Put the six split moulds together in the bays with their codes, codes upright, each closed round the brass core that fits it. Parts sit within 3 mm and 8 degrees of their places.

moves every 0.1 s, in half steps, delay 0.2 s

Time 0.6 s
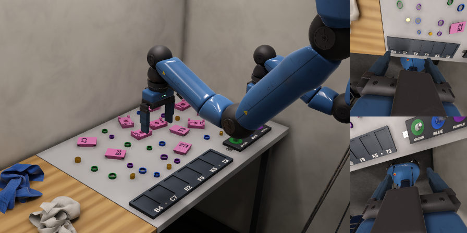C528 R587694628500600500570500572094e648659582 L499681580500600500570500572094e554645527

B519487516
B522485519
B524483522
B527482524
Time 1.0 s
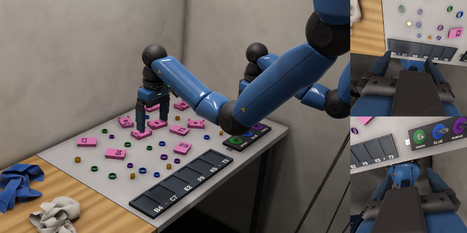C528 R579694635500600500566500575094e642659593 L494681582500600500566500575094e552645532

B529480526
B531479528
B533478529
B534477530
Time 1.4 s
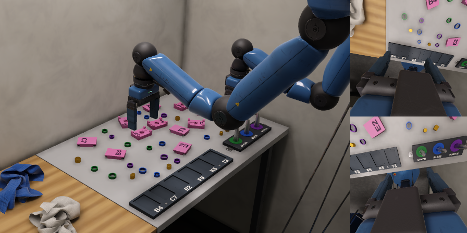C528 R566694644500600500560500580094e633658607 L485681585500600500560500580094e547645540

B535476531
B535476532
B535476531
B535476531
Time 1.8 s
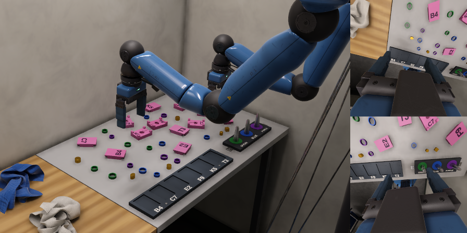C528 R550694655500600500552500586094e620658624 L475682588500600500552500586094e541645549

B534477530
B532478529
B531479527
B529480526
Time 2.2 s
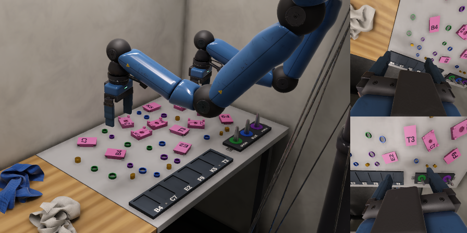C528 R534694663500600500544500590094e606658639 L465682590500600500544500590094e535645557

B527482524
B524484522
B521485519
B518487516
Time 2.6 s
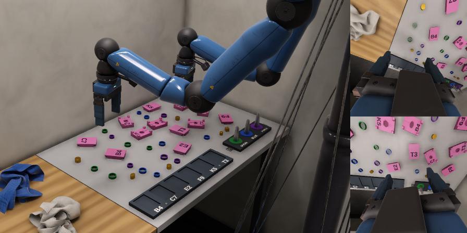C528 R520694669500600500537500593094e594658650 L457682590500600500537500593094e529645562

B514490513
B511492510
B507495507
B504497503
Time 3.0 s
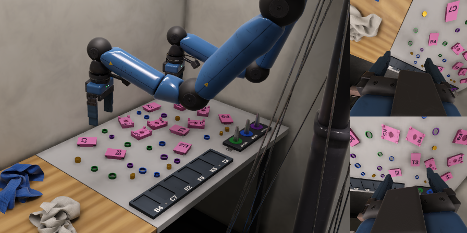C528 R512694672500600500533500594094e587658656 L452682591500600500533500594094e525645566

hold
hold
hold
hold
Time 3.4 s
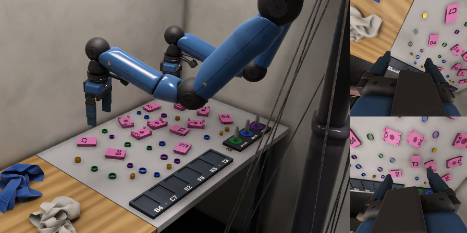C528 R511694672500600500532500595094e586658656 L452682590500600500532500595094e525645566

hold
hold
R500506500 L500506500
R500520500e500518500 L500518500e500518500
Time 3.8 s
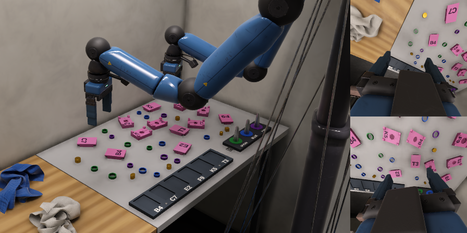C528 R511694672500600500532500595094e586659656 L452682591500600500532500595094e525645566

R502534499e500536500 L502534499e500536500
R502542499e500544500 L502544499e500544500
R500544500e500542500 L500544500e500542500
R500536500e498540501 L500536500e498540501
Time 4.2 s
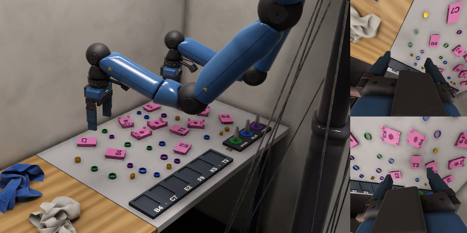C528 R511701672500600500532500595094e586665656 L452688590500600500532500595094e525651566

R500520500e497528500 L500520500e498528501
R500504500
hold
hold
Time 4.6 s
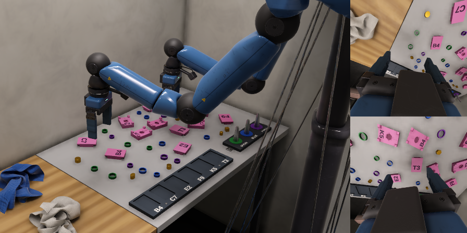C528 R511706672500600500532500595094e586671657 L452694590500600500532500595094e525657566

hold
R500502500500500500491
R498510501
R498520501
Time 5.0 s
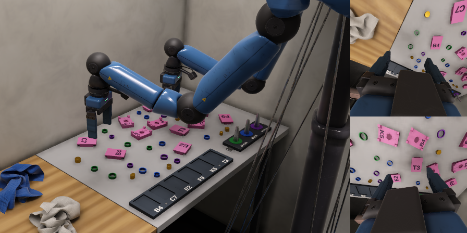C528 R511706672500600500532500595094e586671656 L452694590500600500532500595094e525657566

R493534504501496502500
R482548507501492504500
R461562516502484509500
R438568525504474515500
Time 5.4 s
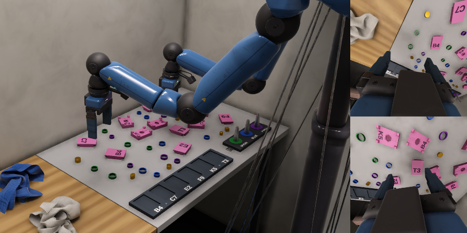C528 R509712672499600500530500595085e586671656 L452694590500600500532500595094e525657566

R413560535504464520500
R395546542502456524500
R386526547502452527500
R385510545500452528500
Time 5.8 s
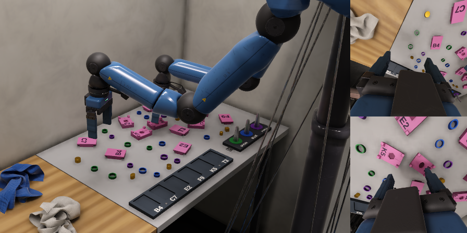C528 R491727679486599500504501600085e577667660 L452694590500600500532500595094e525657566

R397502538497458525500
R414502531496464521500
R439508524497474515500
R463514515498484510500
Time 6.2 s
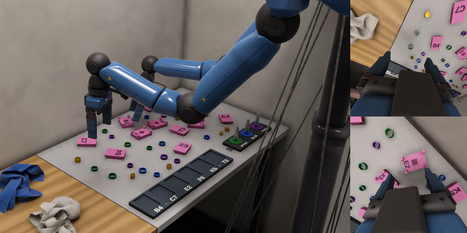C528 R469729687470595491472501596085e561658668 L452694590500600500532500595094e525657566

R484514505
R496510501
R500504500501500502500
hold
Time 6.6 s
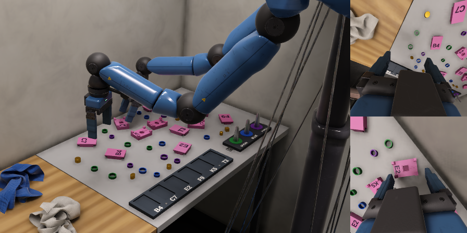C528 R464732689467593487466501594085e555653671 L452694590500600500532500595094e525657566

hold
R501492502 L501508502500500500491
R507486502502500499500 L501520502
R519480505502500496500 L502536506
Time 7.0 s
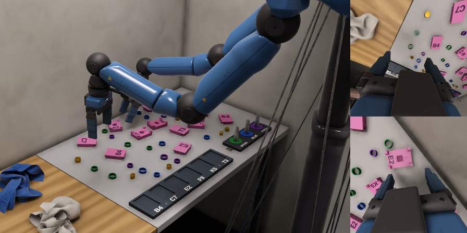C528 R464732689466593488465500594085e556654671 L452694591500600500532500595094e525657566

R530478509502500496500 L506550513501502502500
R547482513502500493500 L512568527501506504500
R561488517502500490500 L520580543501508504500
R572494521502500490500 L528580565502512506500
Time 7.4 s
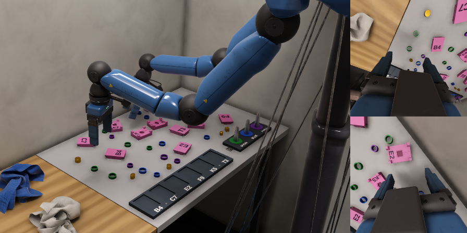C528 R470727691470595489465500594085e562658670 L453705594499600500534500594085e528659567

R579498523504500489500 L533576581504516507500
R580502522504500486500 L538562593505518509500
R579502523504500486500 L542550602505518509500
R579502523504500486500 L545536608505520509500
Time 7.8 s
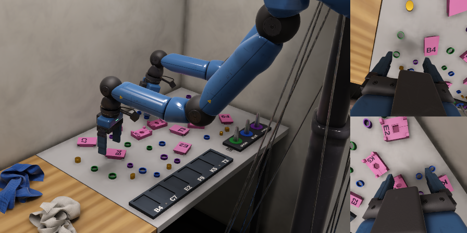C528 R487727696478597492465500594085e573664668 L460722611494600502545500590085e533661572

R580500522504500489500 L546524610508520509500
R580500522504500489500 L546512613508520509500
R579502523504500486500 L546504613508522509500
R579502523504500486500 L546498613508522509500
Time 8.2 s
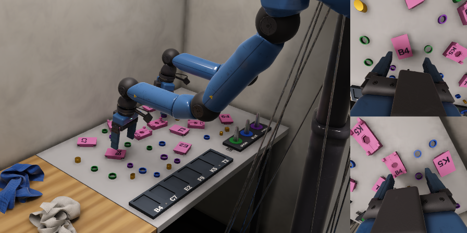C528 R504727702486599495466500594085e583669666 L469728635488599508557500582085e538660580

R575500522504500489500 L545498608508520506500
R568500520504500489500 L539500598507518505500
R558500517504500489500 L533506581507514505500
R544500513504500492500 L524512555505510503500
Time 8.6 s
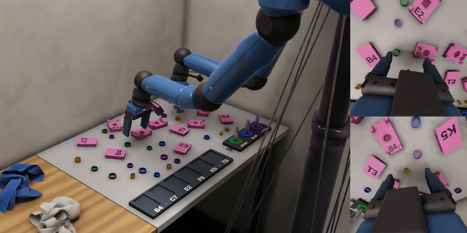C528 R519727706494600498465500594085e589671665 L478728656485598514568500573085e539657588

R530500509502500496500 L514516533504506502500
R522500505502500496500 L507516515
R514500501 L503512503500502500500
R506500501
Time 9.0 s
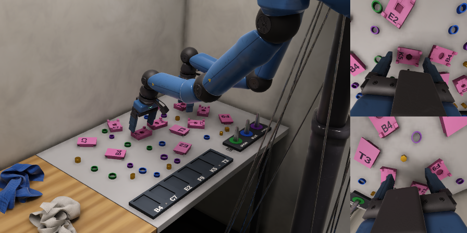C528 R528727709499600500465500594085e594672663 L482732668483597518573500568085e539652596

hold
hold
L499508498
L499518498
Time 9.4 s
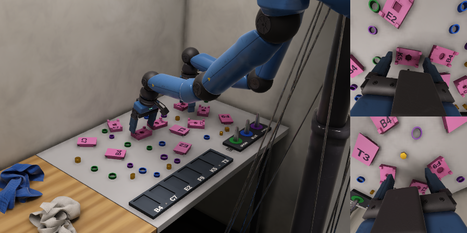C528 R529727709500600500465499594085e594672663 L482732668484597518573500568085e538652597

L497520500
L499520498500500500490
L500516500
L500510500
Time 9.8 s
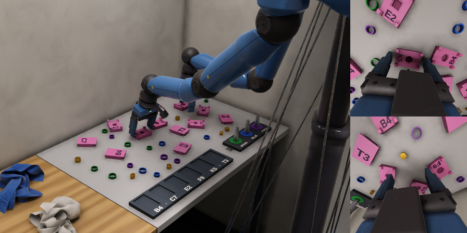C528 R529727709500600500465499594085e594672663 L482737667484597517573500568085e537649599

hold
hold
L502500499500500500491
hold
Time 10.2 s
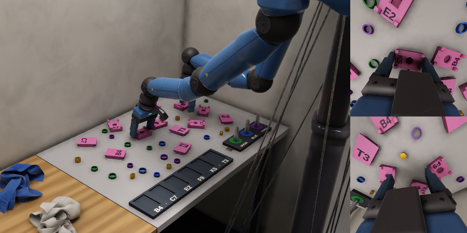C528 R529727709500600500465499594085e594672663 L482738667484597518573500568075e536649599

L500500500
hold
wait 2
R496500498499506498500 L500490500
R492502496500512497500 L500480500
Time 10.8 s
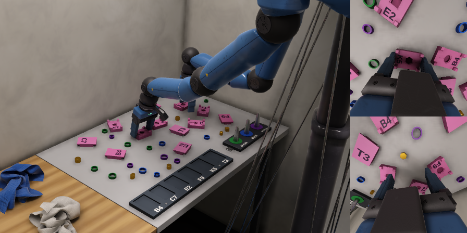C528 R529727709500600500465499594085e594672663 L482738667484597518573500568069e536649599

R483504496502524496500 L503470497500498500500
R475504492502536493500 L511462491500492500500
R466502487500550490500 L525460477500480500500
R456498481500562487500 L536460462500468500500
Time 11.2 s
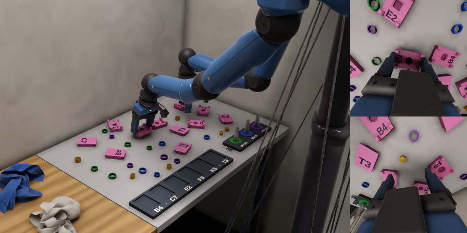C528 R526728708503600501482500598085e591671664 L483732666483597517572500570069e540653595

R450498477499570486500 L548474451500458500500
R444498476497578487500 L555488444500452500500
R443498474494580487500 L560496441500448500500
R442498473493580488500 L560500441500448500500
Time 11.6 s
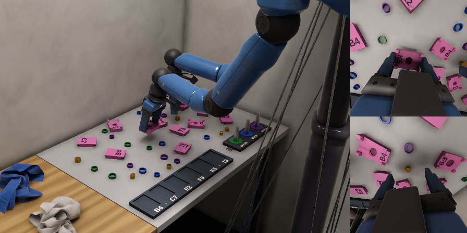C528 R515728704513599495534500594085e578666669 L493726657479597512548500588069e551664584

R440498474491580489500 L560502441500448500500
R439498473487582490500 L561500439500448500500
R436498472486582493500 L563500441499448498500
R437496474486580496500 L561502442499448498500
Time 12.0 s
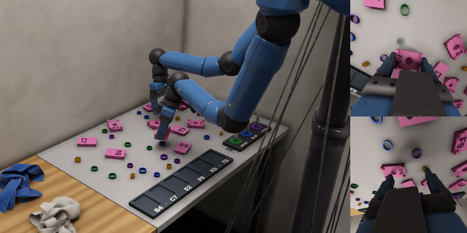C528 R502728697515597479582500557085e564658674 L506726644476597503510499599069e561670573

R434496474485580497500 L561500442498448501500
R433498475484580500500 L563500441500448500500
R431498476486580501500 L561500439500448500500
R431498476485580504500 L563500441499448498500
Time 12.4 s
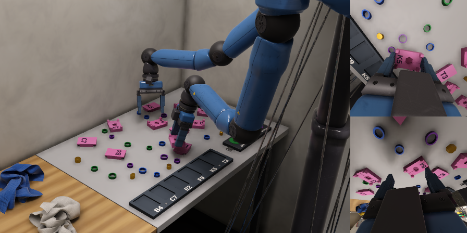C528 R487728691500593464600500500085e556651678 L520726631476597493471499596069e569673563

R431498479485580507500 L563500441499450498500
R431498479486582509500 L560504443500452500500
R431496482488580510500 L553508451500456500500
R433498485490576513500 L545512460499462498500
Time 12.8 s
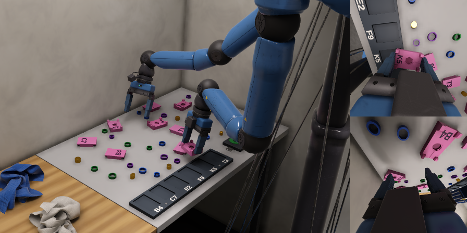C528 R474727687477589461586500449085e556652678 L532726620480597486441500581069e573674555

R441502488493568514500 L530518473499474498500
R452506492496558511500 L516520485500486500500
R467512494496542508500 L508516494
R479516496499524506500 L503512497
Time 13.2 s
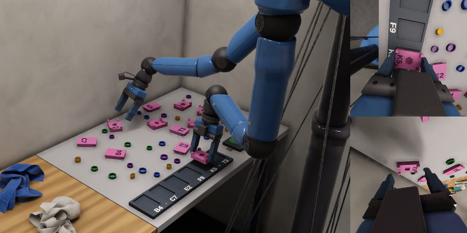C528 R459728683450583476543500410085e560657670 L541730612484597481423500563069e576674547

R492516499500510503500 L500508500
R498512501 L500506500
hold
hold
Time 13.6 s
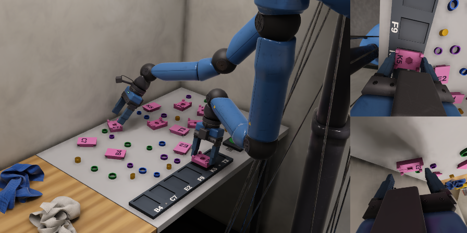C528 R456731683446582481532500405085e559657669 L541732612485597481423500563069e576674547

hold
hold
hold
R500500497
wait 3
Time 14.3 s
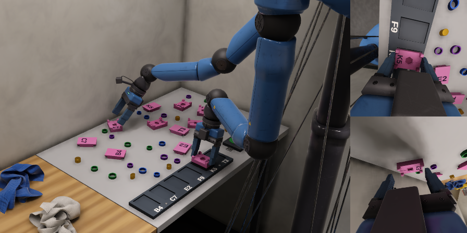C528 R456731683446582481533500405085e559657669 L541732612485597481423500563069e576674547

R500492500
R497486497
R492484491500502500500
R486488486
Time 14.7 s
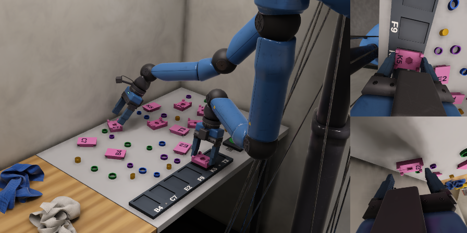C528 R456730682446582481533500405085e560657669 L541732612485597481423500563069e576674547

R487500487
R490510490
R493512495
R497510500
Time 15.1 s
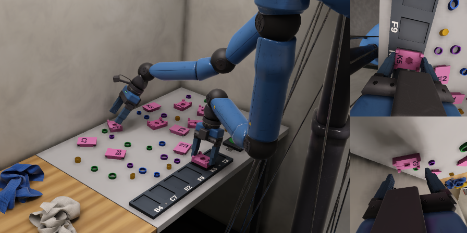C528 R453730680446582482532500405085e558656668 L541732612485597481423500563069e576674547

hold
R503502500
hold
hold
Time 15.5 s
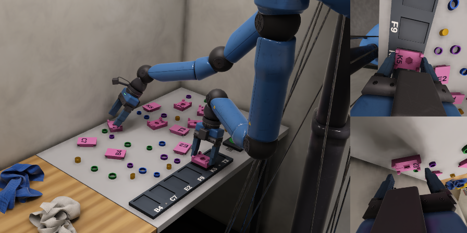C528 R453731680446582482532500405085e556655668 L541732612485597481423500563069e576674547

R500508500 L500504500
R503516500 L500510503
R500520500 L500514503
R500522500500502500481 L500516500
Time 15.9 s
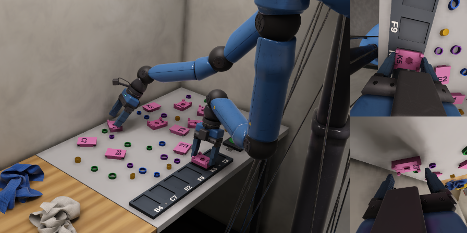C528 R453733680446582482532500405085e556654668 L541733612485597481423500563069e576674547

R500516500 L502514499
R502510499 L502508499
R500504500 L500504500
hold
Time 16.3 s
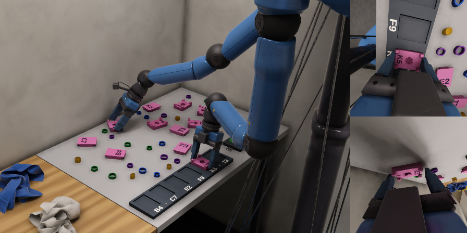C528 R453737680446582482531500405071e553652669 L541736612485597481423500563069e576674547

hold
hold
hold
hold
